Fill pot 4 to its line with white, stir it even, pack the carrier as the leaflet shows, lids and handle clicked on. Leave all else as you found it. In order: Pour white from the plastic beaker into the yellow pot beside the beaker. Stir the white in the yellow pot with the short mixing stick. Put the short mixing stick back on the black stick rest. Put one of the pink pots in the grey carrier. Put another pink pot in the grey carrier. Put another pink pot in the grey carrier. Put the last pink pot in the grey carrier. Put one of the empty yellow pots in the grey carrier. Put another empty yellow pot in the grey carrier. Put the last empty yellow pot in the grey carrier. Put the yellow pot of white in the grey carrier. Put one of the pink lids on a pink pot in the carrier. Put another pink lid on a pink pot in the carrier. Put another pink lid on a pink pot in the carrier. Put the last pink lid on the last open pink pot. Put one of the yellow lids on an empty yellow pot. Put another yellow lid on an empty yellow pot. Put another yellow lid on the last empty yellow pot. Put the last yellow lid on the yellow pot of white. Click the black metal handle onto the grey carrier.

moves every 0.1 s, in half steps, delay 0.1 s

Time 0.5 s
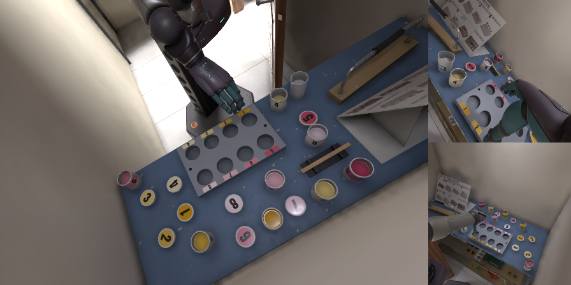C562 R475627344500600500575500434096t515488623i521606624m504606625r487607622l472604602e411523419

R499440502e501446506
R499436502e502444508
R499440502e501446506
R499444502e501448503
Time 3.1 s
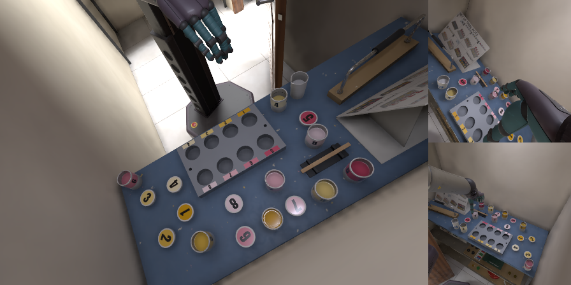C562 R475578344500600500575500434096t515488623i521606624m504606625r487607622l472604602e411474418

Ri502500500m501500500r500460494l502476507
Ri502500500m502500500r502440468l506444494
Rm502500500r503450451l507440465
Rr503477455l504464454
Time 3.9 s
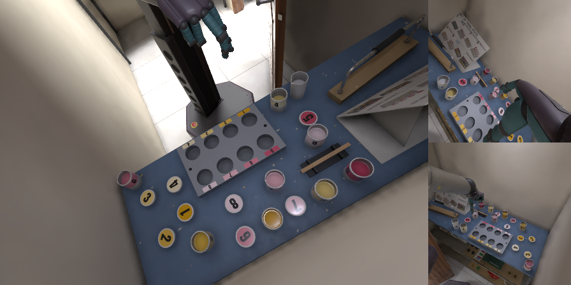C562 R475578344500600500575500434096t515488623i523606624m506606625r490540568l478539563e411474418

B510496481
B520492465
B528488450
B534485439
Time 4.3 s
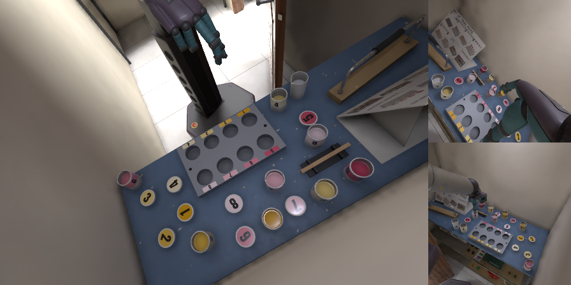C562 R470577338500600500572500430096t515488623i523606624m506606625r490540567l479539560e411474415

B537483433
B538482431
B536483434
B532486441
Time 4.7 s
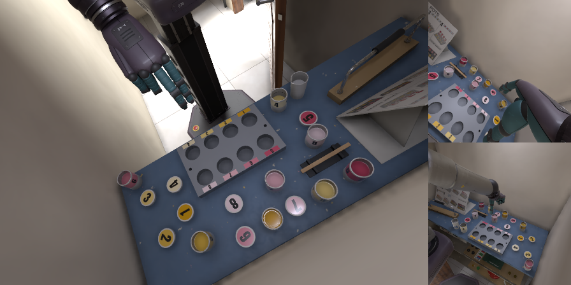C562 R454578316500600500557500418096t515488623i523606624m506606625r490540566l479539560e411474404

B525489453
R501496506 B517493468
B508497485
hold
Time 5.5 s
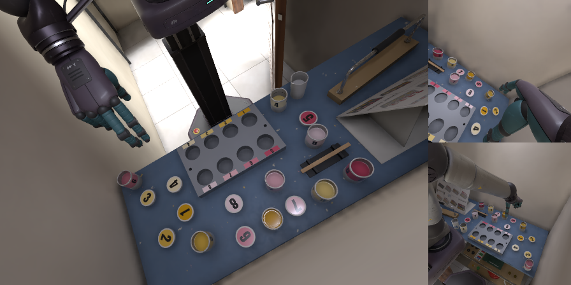C562 R438578302500600500544500410096t515488623i523606624m506606625r490540566l479539560e408474395

hold
R504500501
R513502498500498498500
R521504496499498496500
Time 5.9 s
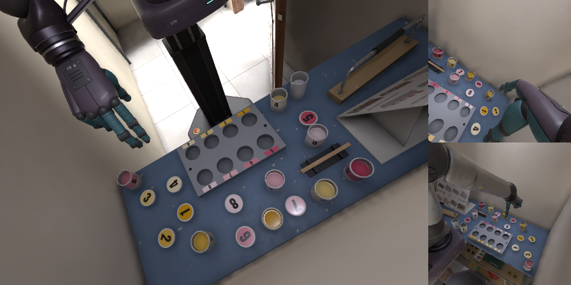C562 R438578302500600500544500410096t515488623i523606624m506606625r490540566l479539560e409474395

R527506495499498496500
R536506494499498494500
R546508492497496493500
R555510490498494491500e504506468
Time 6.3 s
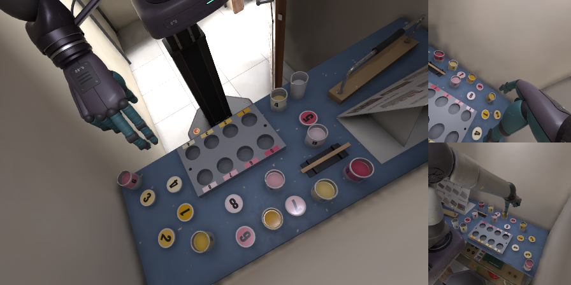C562 R442579301502600500545499411096t515488623i523606624m506606625r490540566l479539560e408475393

R563514491498494491500
R569516490499494492500
R576518494500494490500
R584520495500494490500
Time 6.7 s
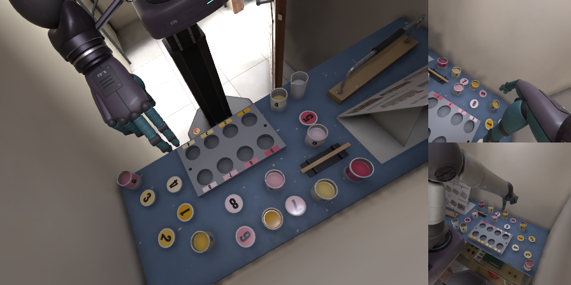C562 R453581299507600499548496412096t515488623i523606624m506606625r490540566l479539560e409476387

R590524498500492488500
R595528503500492490500
R600530508500492490500
R605534515502494490500
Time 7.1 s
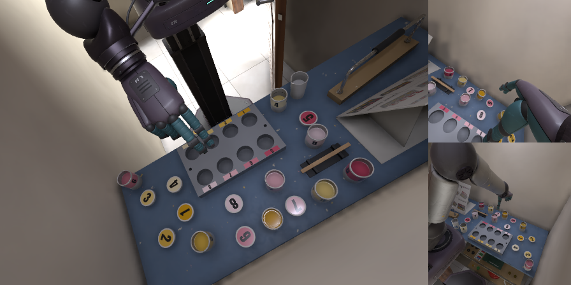C562 R468585298514599500551493414096t515488623i523606624m506606625r490540566l479539560e410479377

R608538520504494491500
R609542526505492493500
R610546532505492495500
R609548540505492497500e566518439
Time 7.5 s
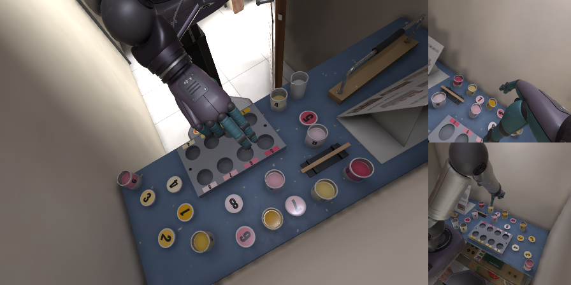C562 R487592301519598503554492416096t515488623i523606624m506606625r490540566l479539560e417481366

R607552550504492499500
R601554557504494501500
R598558565504492503500
R593560568503492505500
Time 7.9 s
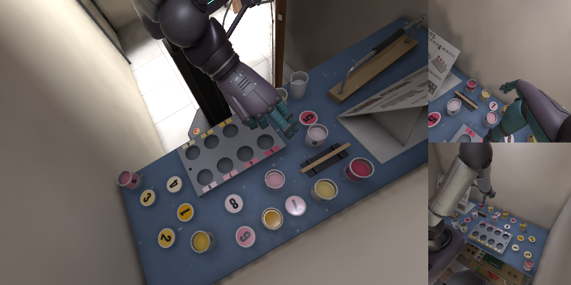C562 R505601308520598507558494419096t515488623i523606624m506606625r490540566l479539560e429485356

R586564573503492507500
R579564578502492509500
R570564582500492512500
R562564584497492514500
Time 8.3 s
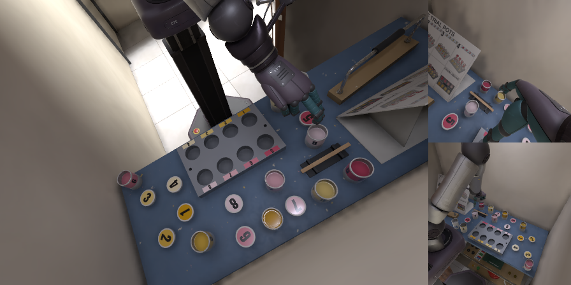C562 R521612320516598510562498422096t515488623i523606624m506606625r490540566l479539560e446489349

R553562587495492515500
R543562587495490515500
R536558584493490515500
R526556580491490517500e609526526
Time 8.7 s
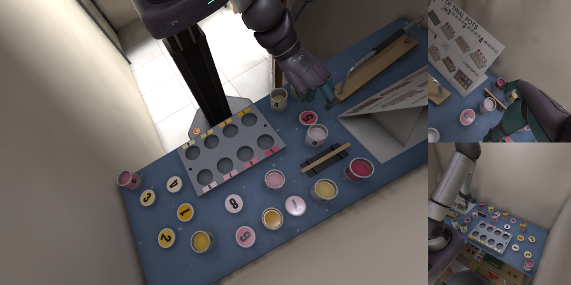C562 R531623335507599509566502425096t515488623i523606624m506606625r490540566l479539560e466493348

R520552579489490516500e609524538
R515548576487488516500e606524546
R507544570487488516500e597524550
R503540564485488516500e590524555
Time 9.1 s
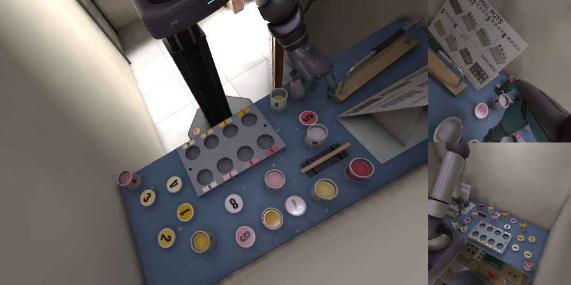C562 R535633348497600503570504429096t515488623i523606624m506606625r490540566l479539560e484498353

R500536557483490515500e583522558
R497530550483490513500e576522561
R496526546483490513500e568520561
R494520542484490511500e560518562
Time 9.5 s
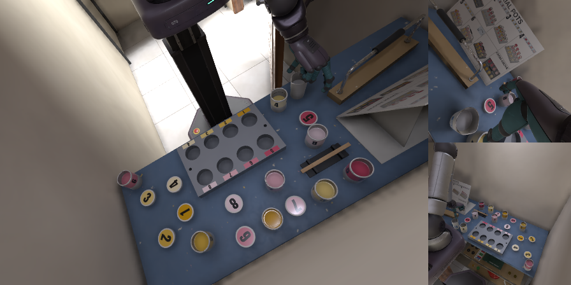C562 R535639358488599493574504433096t515488623i523606624m506606625r490540566l479539560e499502363

R493518537484490509500e554518561
R492514531484490507500e546516557
R493512527484490507500e541516552
R492508523487492506500e532514547
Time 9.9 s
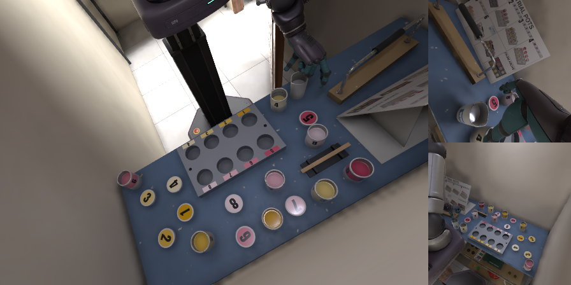C562 R535643364483597483578503438096t515488623i523606624m506606625r490540566l479539560e508505373

R494506519487492504500e529512544
R495504515489494504500e522510537
R496502511491496502500e517508530
R496502509493496503500e512506523
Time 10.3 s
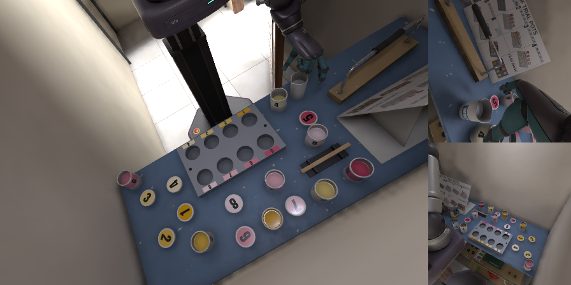C562 R534644367481595475581501441096t515488623i523606624m506606625r490540566l479539560e513507381

Re509504516
hold
hold
hold
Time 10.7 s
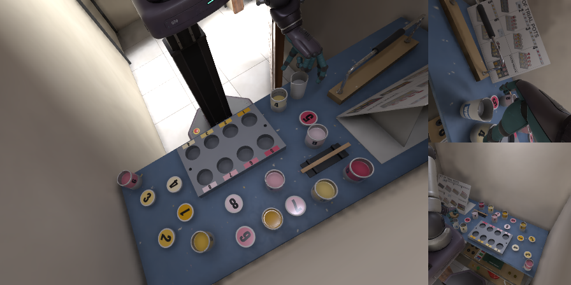C562 R534645368480594472582500443096t515488623i523606624m506606625r490540566l479539560e515508383

hold
hold
R496498501
R495496503
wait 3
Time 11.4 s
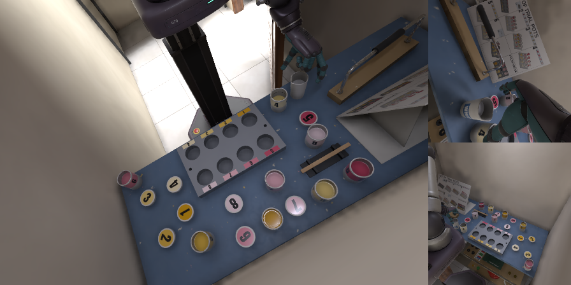C562 R533644368480594472582500443096t515488623i523606624m506606625r490540566l479539560e515508384

R498514502t500503501i500496501m500496500
R497532504500502500500t500512501i500485501m500488500
R497548504m500488500
R497554504t500512500i501489500m500488500
R498554502t500505501i500499500m500497500r500500499
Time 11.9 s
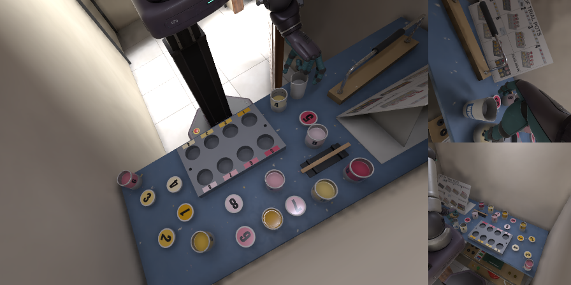C562 R533649369480594472582500442081t515498625i523592626m506596625r490540566l479539560e518512383

R498548502500500498500t501521500i500490500m500489499r500500498l500500498
R498532502t500507500i500497500m500497500r500500499l500500499
Rt501519498i500491500m500491499r500501498l500501498
Rt499492500i500504500m500502501r500500501l500500501
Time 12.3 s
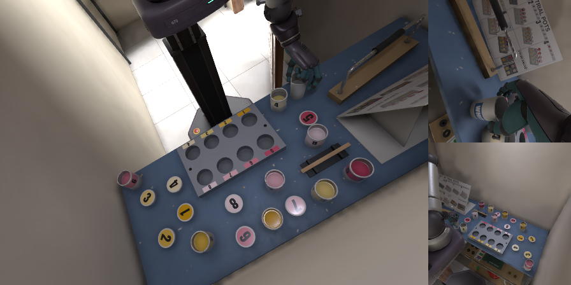C562 R533657369480594472581500442057t516514625i523584626m506586625r490540565l479539559e521521382

Rt499490500
Rt499487500i500506500
Rt500495500i500502500m500502500
R498498500t500503500i500496500m500495500
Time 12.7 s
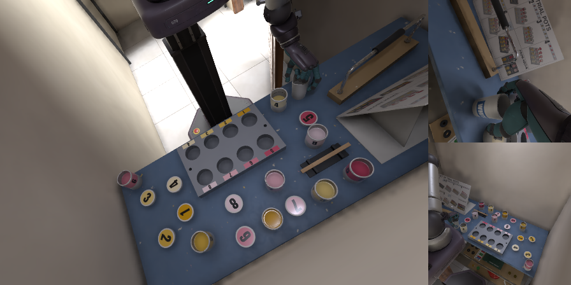C562 R533658369480594472581500442067t515506625i524588626m506588626r490540566l479539559e522522382

Ri500497500
R498498500498500500500t500503500i500497500
R498498500t500503500i500496500m500494500
Rm500494500
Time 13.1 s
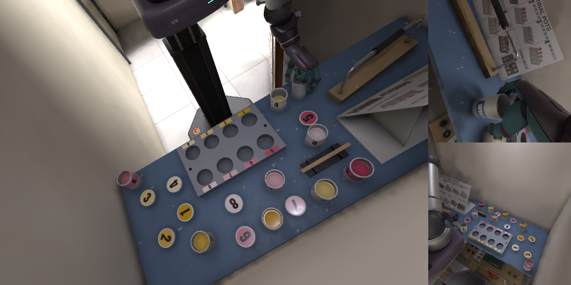C562 R533658369480594472581500442061t515508625i524585626m506583626r490540566l479539560e522522382

Rt500503500i500496500m500494500
Rt500503500i500496500m500494500
Rt500503500i500495500m500494500
Rt500504499i500495499m500494499
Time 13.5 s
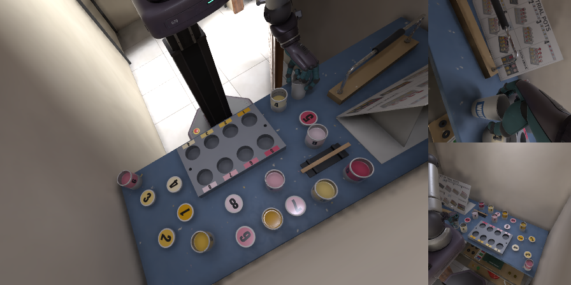C562 R533658368480594472581500442052t515512625i523580626m506576626r490540566l479539560e522522382

Rt500504499i500494499m500498499
Rt500501500i500499500m500498499
Rt501516498i499494499m500492497r500501499l500500499
Rt502531494i499486498m500485495r500500497l501500497
Rt504541488i498480496m499481493
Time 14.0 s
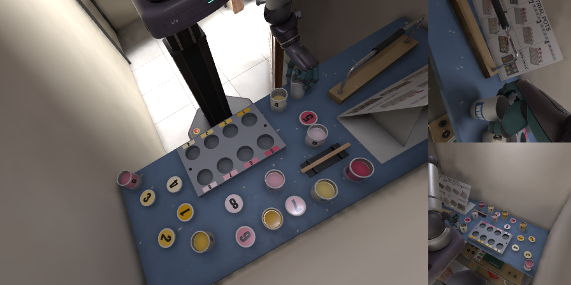C562 R533658369480594472581500442046t515513624i524576625m506572625r490540566l479539559e522522382

Rt503539488i498480495r500500497l501501497
Rt504540487i498478494m499479492r500500497l500500497
R500498502502500500500
Rm500480493r500500497l500500498
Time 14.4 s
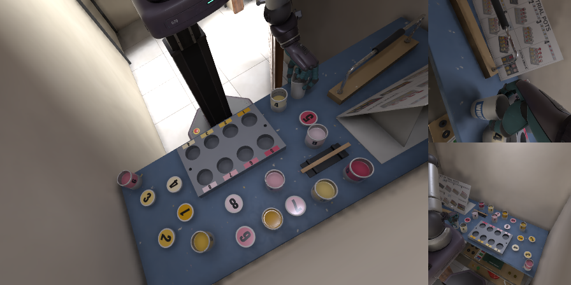C562 R533658369480594472581500442042t515516624i523575625m505571625r491540562l479540555e522522382

hold
R498498502t503540487r500501497l500501498
hold
hold
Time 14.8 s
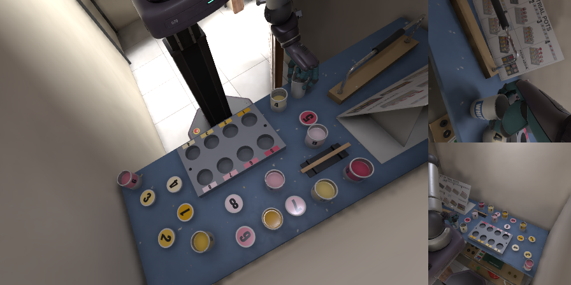C562 R534658369480594473581500442041t515516624i524575625m505569625r491540558l479540553e522521382

Rt501521496i499489498m501490497
Rt501500500i500499500m500499500r500500501l500500501
Rt500498500i500502500m500502500
Rt500497500i500504500m499504500
Rt500493500i500511500m500513500r500500502l500500502
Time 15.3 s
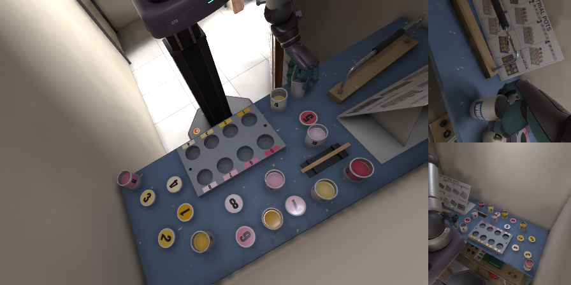C562 R534658369480594473581500442045t516513625i524576625m505570626r491541558l478540553e522521382

Rt500489500i500514500m500517500r499500503l500500503
Rt500493500i500507500m501512500r499500504l500500503
Rt500498500r500500504l500500503
Rt500502500
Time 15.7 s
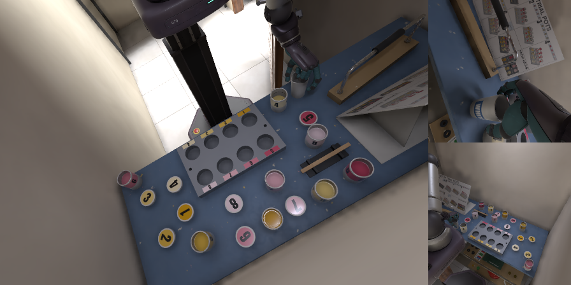C562 R534658369480594473581500442069t515504625i524589625m505587626r490540562l478540556e522521382

Rr500500502l500500502
Rr500500502
hold
Rl501499501
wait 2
R501498504
R502498509
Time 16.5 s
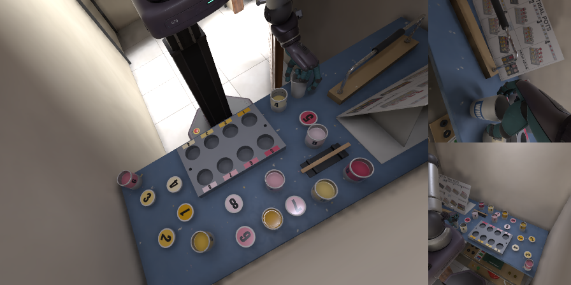C562 R534658369480594473581500442067t515506625i524588625m506587626r490540566l479539559e522521382

hold
R499500504498500500500
R498500502
hold
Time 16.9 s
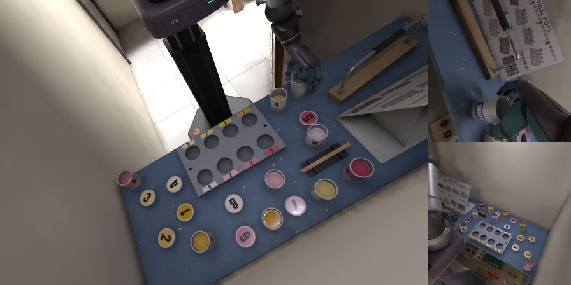C562 R534658370480594472581500442067t515506625i524588625m506587626r490540566l479539559e522521383

hold
R498498502t500504500i500495500m501495500
hold
R498498502502500498500t500504500i500495500m500495500
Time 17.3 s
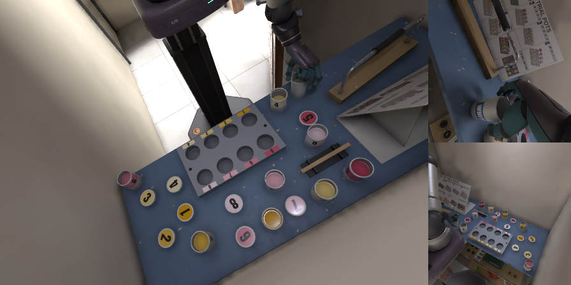C562 R534658370480594472581500442062t516508625i524585625m506585626r490540566l479539559e522522383

Rt499504500i500495500m500495500
Rt499504500i500495500m500494500
R498498500500500500500t500504500i500495500m500494500
Rt500504500i500495500m500494500
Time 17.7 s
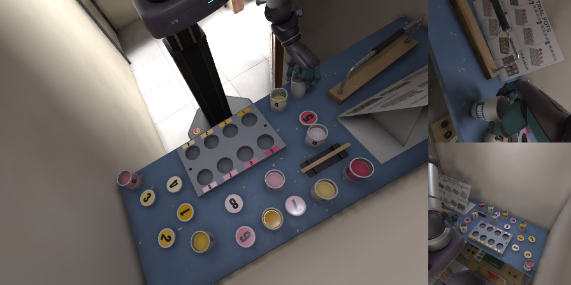C562 R534658370481594473581500442051t515512625i524579625m506578626r490540566l479539559e522521383

Rt500499500i500495500m500494500
Rt500500499i500499500m500499500
Rt501515498i499494499m500495498r500500499l500500499
Rt502530495i498489498m500490496r500500497l500500497
Rt503538490i498483496m499484494
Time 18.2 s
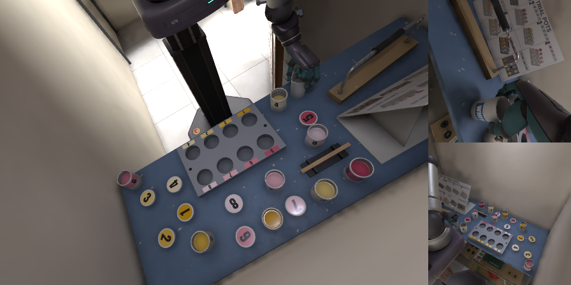C562 R534658370480594473581500442048t515512624i524576626m506574626r490540566l479539559e522521383

Rt503536491r500500497l501501497
Rt503537490i498480496m499481494r500500497l501501498
Rl501499498
Rm500482494l501498499
hold
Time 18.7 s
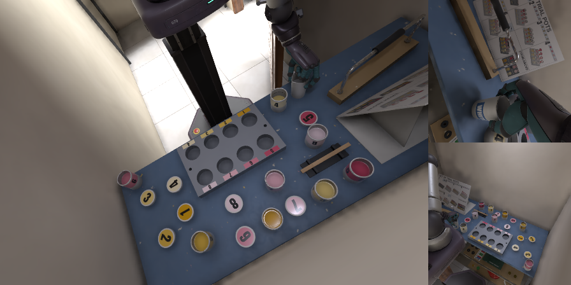C562 R534658370480594473581500442045t515515624i524575626m506573625r491540561l479539555e522521383

hold
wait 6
R498478502
R494458501500496500500
R487442502503484496500
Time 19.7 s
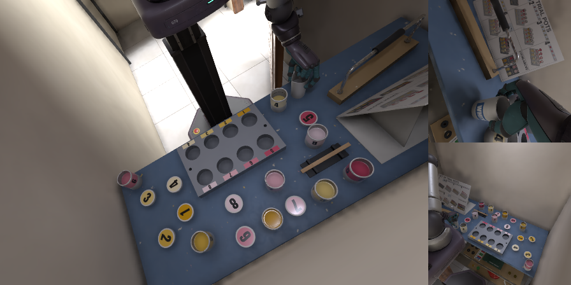C562 R534657370480594473581500442045t514515625i524575626m506573625r491540560l480538554e522521383

R476442500505472497500
R468452498505464495500
R464460499505460493500
R464466499507458493500
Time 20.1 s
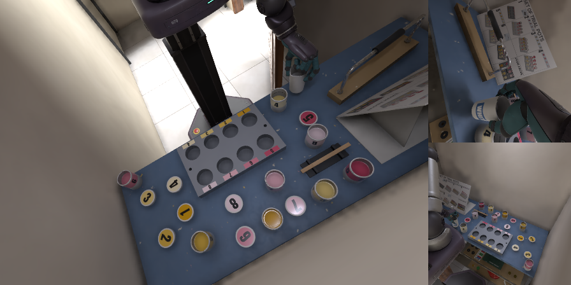C562 R532648370486595472588500453045t514515625i524575626m506573625r491540560l480538554e516511380

R463468501507456493500
R464468499507456493500
R464470499510456492500
R465474500512458490500
